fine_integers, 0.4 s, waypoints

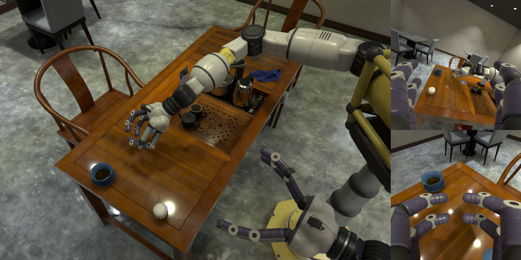R 1066 -334 862, 78 14 -61, 18 -98 0, 35, tips 29 -32 211, 29 29 211, -29 29 211, -29 -29 211. L 681 175 1209, 71 -70 -7, -64 -69 35, 202, tips 29 117 235, 29 -117 234, -29 -117 234, -29 117 234. Camera 887 515 1911, -10 -63 -77, -99 13 2
106648,-33434,86204,-27379,-2540,-13537,3486,2948,-3164,21107,2948,2882,21072,-2948,2921,21051,-2948,-2917,21065,68062,17492,120895,18397,-3825,14766,20170,2948,11687,23452,2948,-11689,23448,-2948,-11689,23448,-2948,11689,23448

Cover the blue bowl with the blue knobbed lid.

100839,-41438,84273,-27313,-2743,-13373,2761,2948,-3037,20947,2948,2595,20954,-2948,2619,20926,-2948,-2612,20934,68108,17451,120947,18409,-3809,14787,20170,2948,11687,23452,2948,-11692,23447,-2948,-11692,23447,-2948,11690,23448
